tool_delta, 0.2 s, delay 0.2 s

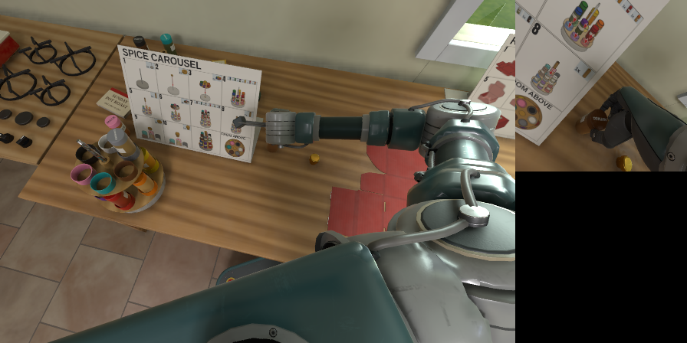R 52 648 418, 0 100 1, 15 -1 99, 22, tips 15 21 124, 14 71 125, 7 44 70, -10 41 62, -21 39 56. Base. Head -17 66. Camera 733, 0 91 41, 100 0 0

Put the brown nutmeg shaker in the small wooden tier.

R500500489500500500485t501519496i502482495m500500496r500500496l500500497 B500500500 E501500
